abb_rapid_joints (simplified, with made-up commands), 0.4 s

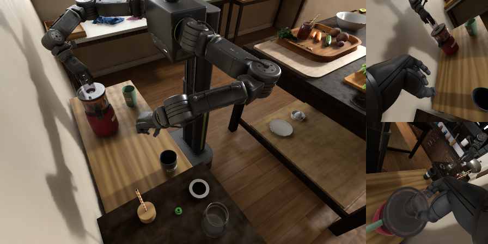R joints 91 33 -98 85 128 -70 -77, 491 -68 337, 0 0 -100, -49 87 0, 45, tips 13 9 104, 20 67 105, 6 66 105, -9 36 47, -18 36 43. L joints 107 106 -108 112 122 -62 -57, 373 399 369, 8 -12 -99, -56 81 -14, 21, tips 12 -16 104, 17 -61 105, 4 -38 98, -8 -34 55, -18 -33 50. Torso joints 835. Base. Camera 501 835 887, -35 -58 -73, -86 51 0
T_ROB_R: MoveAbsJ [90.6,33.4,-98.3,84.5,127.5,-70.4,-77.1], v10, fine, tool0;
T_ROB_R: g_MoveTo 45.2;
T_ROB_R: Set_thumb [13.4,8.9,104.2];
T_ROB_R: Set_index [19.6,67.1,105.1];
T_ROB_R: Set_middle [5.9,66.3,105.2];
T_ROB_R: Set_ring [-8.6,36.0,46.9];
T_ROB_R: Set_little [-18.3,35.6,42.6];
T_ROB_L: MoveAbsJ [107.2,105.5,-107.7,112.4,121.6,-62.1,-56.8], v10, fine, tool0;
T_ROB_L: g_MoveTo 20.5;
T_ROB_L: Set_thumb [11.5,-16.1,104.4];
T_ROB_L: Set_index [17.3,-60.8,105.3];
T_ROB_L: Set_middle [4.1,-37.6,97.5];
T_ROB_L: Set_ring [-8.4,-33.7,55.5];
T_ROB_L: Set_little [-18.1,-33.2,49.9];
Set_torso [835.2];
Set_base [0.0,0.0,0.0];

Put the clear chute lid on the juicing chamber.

T_ROB_R: MoveAbsJ [93.9,40.7,-103.2,97.3,118.7,-50.7,-47.5], v150, fine, tool0;
T_ROB_R: g_MoveTo 30.2;
T_ROB_R: Set_thumb [14.9,43.1,95.3];
T_ROB_R: Set_index [17.9,48.2,101.2];
T_ROB_R: Set_middle [5.7,50.3,101.2];
T_ROB_R: Set_ring [-8.9,35.4,46.7];
T_ROB_R: Set_little [-17.9,35.2,42.9];
T_ROB_L: MoveAbsJ [107.2,105.3,-107.7,112.2,121.7,-62.1,-56.8], v10, fine, tool0;
T_ROB_L: g_MoveTo 20.3;
T_ROB_L: Set_thumb [11.7,-16.3,104.4];
T_ROB_L: Set_index [17.2,-60.7,105.2];
T_ROB_L: Set_middle [4.2,-37.3,97.3];
T_ROB_L: Set_ring [-8.4,-33.7,54.7];
T_ROB_L: Set_little [-18.0,-33.3,49.9];
